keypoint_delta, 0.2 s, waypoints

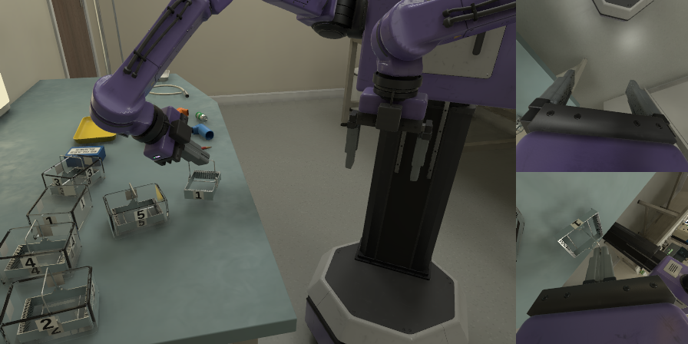R -117 335 682, 54 70 47, 9 -60 79, 1. L 208 285 553, 0 100 0, 91 0 -41, 94. Camera 431, 0 47 88, 100 0 0

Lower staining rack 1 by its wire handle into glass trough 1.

R472474516523496464529502455 L500500500
